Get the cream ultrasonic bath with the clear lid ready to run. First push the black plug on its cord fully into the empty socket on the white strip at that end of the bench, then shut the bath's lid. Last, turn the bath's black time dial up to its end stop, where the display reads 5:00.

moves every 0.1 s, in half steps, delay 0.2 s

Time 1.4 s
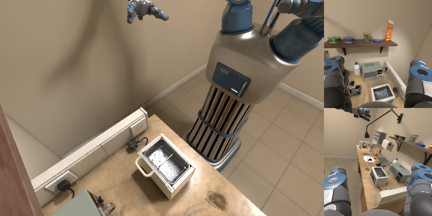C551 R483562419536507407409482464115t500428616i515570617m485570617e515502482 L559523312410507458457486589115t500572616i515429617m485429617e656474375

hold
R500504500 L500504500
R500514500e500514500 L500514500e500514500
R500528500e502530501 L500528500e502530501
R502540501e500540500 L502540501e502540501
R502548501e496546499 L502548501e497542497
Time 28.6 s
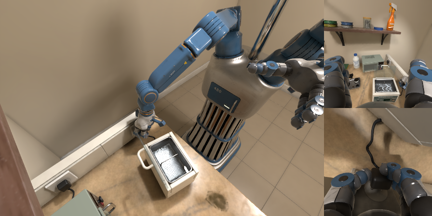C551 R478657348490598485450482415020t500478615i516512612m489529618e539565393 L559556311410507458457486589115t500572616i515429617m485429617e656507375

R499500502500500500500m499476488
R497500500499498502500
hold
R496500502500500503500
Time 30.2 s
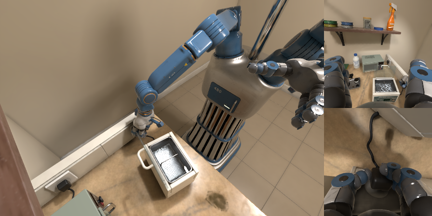C551 R476656348488599487445483418019t500478615i516512612m487529618e540566392 L559556312410507458457486589115t500572616i515429617m485429617e656507375

R488504508t500506498m499481491
R489504506t500502499m500493498
Rt500499500i500501500m500501500
R490504505t500499500i500502500m500501500
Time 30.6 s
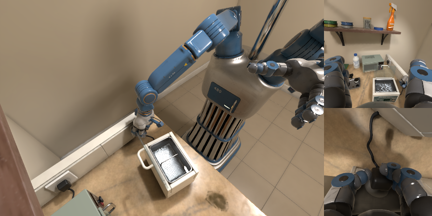C551 R476656348488599487445483418020t500478615i516512612m487529619e540566392 L559556312410507458457486589115t500572616i515429617m485429617e656507375

R493504502t500498500m499502500
R498502499t500498500i499504501m499502500
R500502497499498502500t500494500i499510502m499505499
R502502494t500489501i499520505m499506499
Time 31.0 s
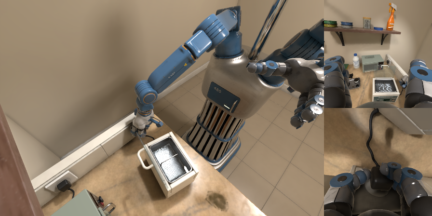C551 R476657349487598488445483418024t500475615i516513611m487531619e540566392 L559556312410507458457486589115t500572616i515429617m485429617e656507375

R509498481t500487501i499520505m498503499
R515496468t500491501i500514504m498500500
R509492465500504503500t500497500i500507502m499499499
R499492470500510506500
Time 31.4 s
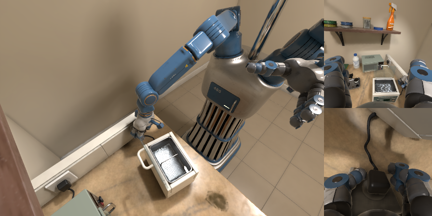C551 R477657345487598487446482418046t500465616i515530616m485535618e541568391 L559556312410507458457486589115t500572616i515429617m485429617e656507375

R491494476499518513500e523524483
R483496480498524517500i500501500m500499500e526526483
R475498480498520514500t500502500e509538489
R468502482499514510500t500501500e491550498
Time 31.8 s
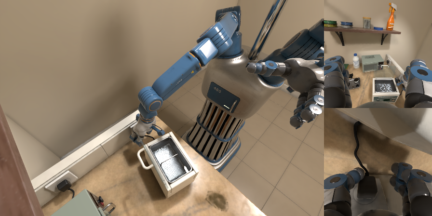C551 R476655340479597489439478424047t500464616i515533617m485534617e544571389 L559556312410507458457486589115t500572616i515429617m485429617e656507375

R474504496
R485502505
R485500514
R483500520
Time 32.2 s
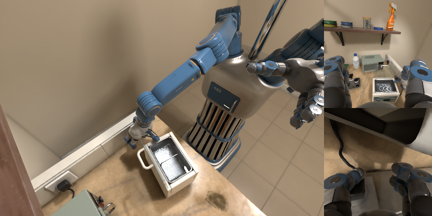C551 R471656337473596490433474430046t500464616i515533617m485533617e544580388 L559556312410507458457486589115t500572616i515429617m485429617e656506374

R478500526
R472500529
R468500533
R464500538
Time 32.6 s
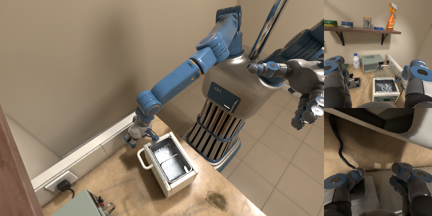C551 R471656337473596490432474431046t500464616i515533617m485533617e543579388 L559556311410507458457485589115t500572616i515429617m485429617e656506374

R460502542
R459500544
R463498539
R464500538t500502500
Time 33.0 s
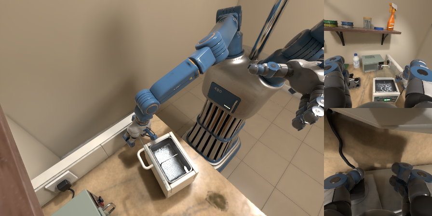C551 R470656339473596489431473433047t500464616i515533617m485533617e543579388 L560556311410507458457485589115t500572616i515429617m485429617e656506374

R479500524
R492500509t500503501
R500498497
R505498491
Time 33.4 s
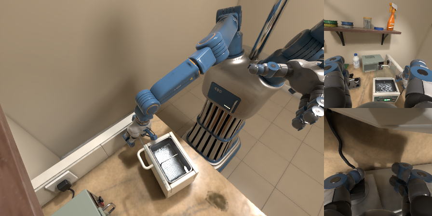C551 R470656338473596490431473433046t500465616i515533617m485533617e544579388 L559556311410507458457486589115t500572616i515429617m485429617e656506374

R505500491
Rt500501499
R503498500t500499499
R502498501
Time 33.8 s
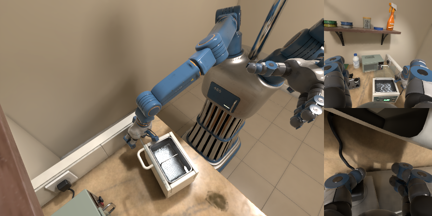C551 R471656337473596490434474430044t500467617i515533617m485533617e544580388 L559556312410507458457486589115t500572616i515429617m485429617e656506374

R503494500 L497500500t500498500i500503500m500503500
R510468501t500499500 L477506490501500493500t500492500i500509500m500509500
R517436502 L455512482502502486500t500488500i500512500m500512500
R521412510 L446516480503502481500t500489500i500511500m500511500
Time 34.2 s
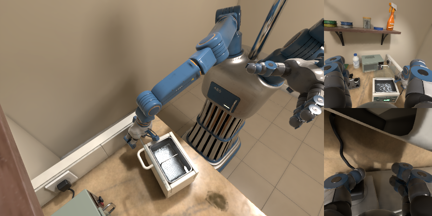C551 R471655337473596490434474430045t500466616i515533617m485533617e544580388 L558556311410508458457486589115t500571616i515431618m485431618e656506374

R520404520 L446516480503500481500t500495501i500501500m500501500
R520410526498502499500 L448516481502500483500t500488502i500509501m500509501
R519424530495506496500 L448518484502500483500t500497500i500503500m500503500
R512436532487512494500e516430522 L448520481503500481500t500493501i500507501m500507501
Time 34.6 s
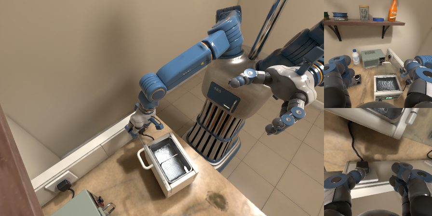C551 R476633341473596489434473430045t500465616i515533617m485533617e554561387 L544560306411522459456490589096t500559617i515441618m485441618e647508366

R505446534481518491500e506430529 L448522481502502483500t500483499i500514500m500514500
R501454538478522489500 L449522479502502483500t500502499i500498499m500498499
R500462537475524489500 L449522479502500483500t500493499i500506499m500506499
R498468536474524488500 L451526481503500484500t500510498i500493499m500493499
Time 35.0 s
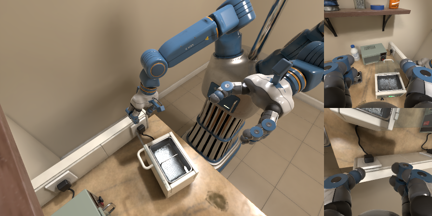C551 R478621348477595480424469443045t500465616i515533617m485533617e556546393 L533565301415535461456495590074t500547618i515451619m485451619e637511359

R497472534474522488500 L451526481503500484500
R495474536474522488500 L452526479502500483500
R495476539475524486500 L451526483500502484500
R496474541475524486500 L452528482502500486500
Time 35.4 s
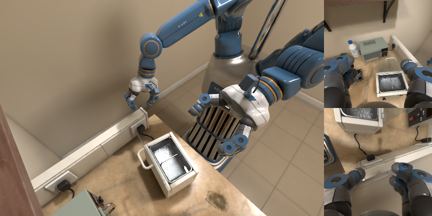C551 R477615356481591464412467464045t500465616i515533617m485533617e554534401 L521571296420547462456499590087t500556616i515446618m485446618e627516352

R497474543474524488500 L452530482503500484500
R498476548475524489500 L454532483503502484500
R498476551475522489500 L455532482502500486500
R497476556474522488500 L455534482501500487500
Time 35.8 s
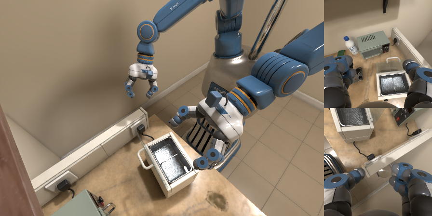C551 R476609366481585450405472488045t500465616i515533617m485533617e550525412 L510578292426557464457502590090t500557616i515444618m485444618e617524345

R496476560474524488500 L455536485502500486500
R497478561474524488500 L458536484502500486500
R496480563474522488500 L459536483501502487500e449558482
R496482565475522489500 L459540483501502487500
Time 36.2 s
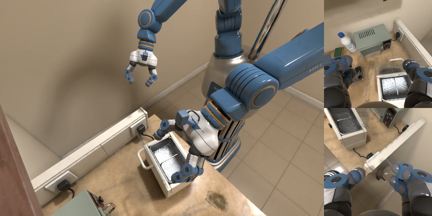C551 R475605377479576439402479508045t500465616i515533617m485533617e548519423 L501585289432564465457505590090t500557616i515444618m485444618e607532342

R495484567475524489500 L459542483501500487500
R492486570474524488500 L458538484501500487500
R493490568475520489500 L461536487502500489500
R496494541485512492500 L478524492501500493500
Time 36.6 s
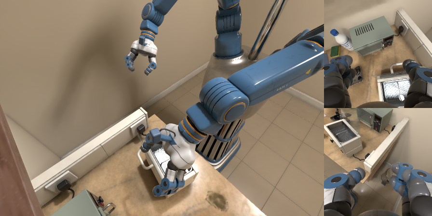C551 R473601394473564428405494531045t500465616i515533617m485533617e543513441 L491595284440572466459508591090t500557616i515444618m485444618e591550340

R499498513 L494508498
hold
R503498500500500500500
hold
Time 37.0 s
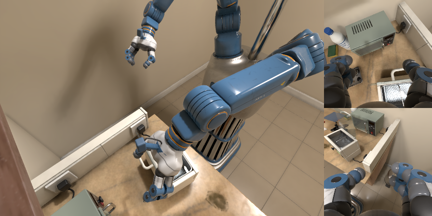C551 R473600399471560425407499536045t500465616i515533617m485533617e542512445 L488599283442575467460509591090t500557616i515444618m485444618e586556341

hold
hold
L502496501
hold
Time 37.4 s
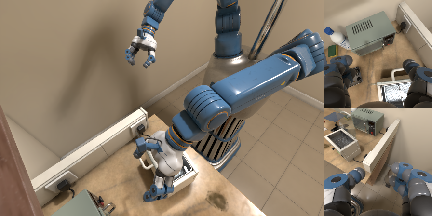C551 R472600399471560425407499536045t500465616i515533617m485533617e542512446 L488599283442574467460509591090t500557616i515444618m485444618e586556341

hold
hold
hold
L504534501503500497500
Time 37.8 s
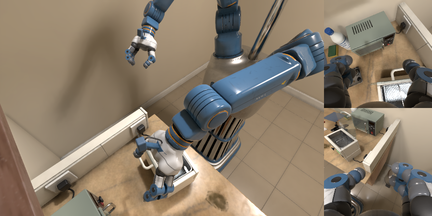C551 R473600399471560425407499536045t500465616i515533617m485533617e542512445 L488598283442574467459509591090t500557616i515444618m485444618e586556341

L509562505505500491500
L518548510506500487500
L525514514509500484500
L534498519510500482500
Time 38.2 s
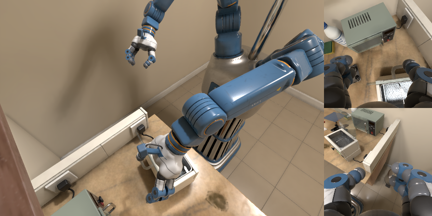C551 R472600399471560425407499536045t500465616i515533617m485533617e542512445 L490608284447579469460509591090t500557616i515444618m485444618e586558340

L536498523511500481500
L535502520510500482500
L531504516506500487500
L529508515
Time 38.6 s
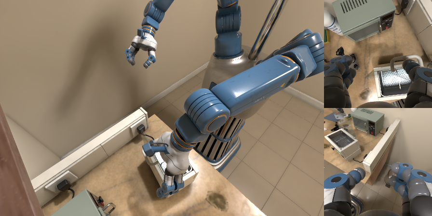C551 R473600399471560425407499536045t500465616i515533617m485533617e542512445 L497608288458587476461507592090t500557616i515444618m485444618e587555340

L531512516499500504500
L537510519492500515500
L543510524486500522500e568428498
L546516527486500525500
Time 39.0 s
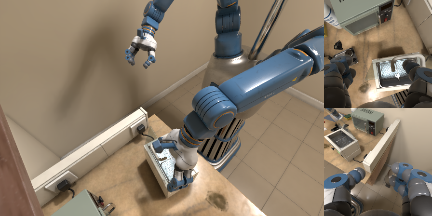C551 R473600399471560425407499536045t500465616i515533617m485533617e542512445 L504610292456586474461507592091t500558616i515444618m485444618e596545339

L544522528487500524500
L542528528487500521500
L536530526491502516500
L530528521497502513500
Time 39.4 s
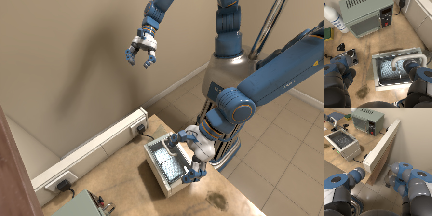C551 R473600399471560425407499536045t500465616i515533617m485533617e542512445 L514615298441573465459510591091t500558616i515444618m485444618e601531347

L528528514495500512500
L528530511492498512500
L526538512491498513500
L525542511490500515500
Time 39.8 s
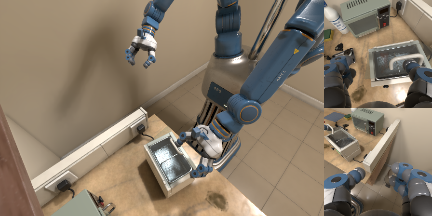C551 R473600399471560425407499536045t500465616i515533617m485533617e542512445 L519621302435567464459510591091t500558616i515444618m485444618e593528358

L520538507490500515500
L514532505492498512500
L509524505495500509500t500499501
L505518504498500506500
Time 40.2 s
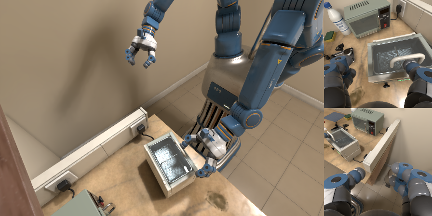C551 R473600399471560425407499536045t500465616i515533617m485533617e542512445 L524630304428556458457512590091t500558616i515444618m485444618e581534365

L506514502
L506510502499500502500
L505508504t500499500
L505506504
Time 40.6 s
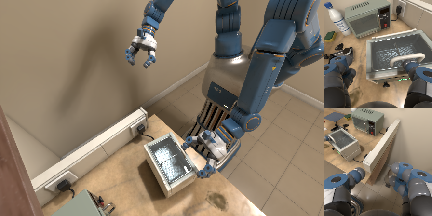C551 R473600399471560425407499536045t500465616i515533617m485533617e542512445 L526633305427553458457512590090t500557616i515444618m485444618e579537364

L509502505
L522498511
L538490520t500501500
L538488523
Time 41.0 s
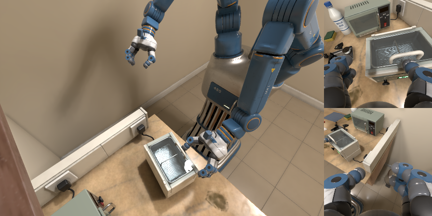C551 R473600399471560425407499536045t500465616i515533617m485533617e542512445 L528634306427553458457512589089t500556616i515444618m485444618e579537364

L521494513
L505500504
hold
hold
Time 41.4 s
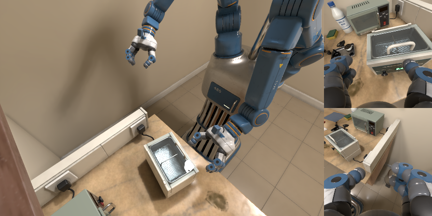C551 R473600399471560425407499536045t500465616i515533617m485533617e542512445 L533633309426553458457512589090t500557616i515444618m485444618e582534365

L511514509509498511500t500496500i500504500m500504500
L518532519521494521500t500491500i500510500m500510500e498528466
L521538518524492524500t500489500i500511500m500511500
L518536516523494525500t500489500i500511500m500511500
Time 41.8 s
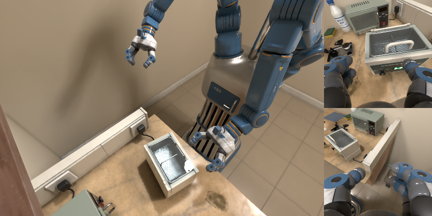C551 R473600399471560425407499536045t500465616i515533617m485533617e542512445 L535635311424551459455505589088t500556616i515446618m485446618e582535363

L517536514523494525500t500490500i500511500m500511500
L512538513523494525500t500489500i500512500m500512500
L506538508523494525500t500488500i500512500m500512500
L502536501523496525500t500488500i500513500m500513500e500556460
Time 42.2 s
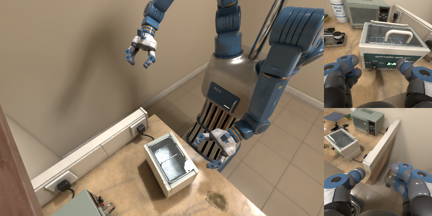C551 R473600399471560425407499536045t500465616i515533617m485533617e542512445 L538645314416541464452477585061t500543617i515459618m485459618e582546350

L500536500521496524500t500489500
L499538502523494523500t500492497i500507498m500507498
L500538500524494524500t500497499i500503499m500503499
L500536500523494525500t500496499i500503499m500503499
